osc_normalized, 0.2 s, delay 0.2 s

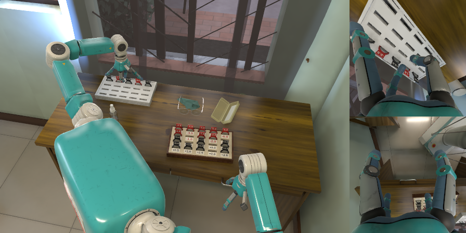R 397 -277 182, 0 0 -100, 0 100 0, 126, tips 0 -73 123, 72 0 123, 0 72 123, -72 0 123. L 347 589 119, -1 -1 -100, -67 -74 1, 17, tips 0 15 123, 95 0 110, 0 -15 123, -95 0 110. Base. Camera -80 -592 1197, 35 56 -75, 85 -53 0

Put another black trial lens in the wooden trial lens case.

[0.000, 0.000, 0.000, 0.000, 0.000, 0.000, -1.00, 0.000, 0.000, 0.000, 0.000, 0.000, 0.000, 0.000, 0.000, 0.000, 0.000, 0.000, 0.000, -0.093, 0.222, -0.007, -0.002, 0.000, -0.007, 0.73, 0.000, 0.000, 0.000, 0.000, 0.000, 0.000, 0.000, 0.000, 0.000, 0.000, 0.000, 0.000, 0.000, 0.000, 0.000]
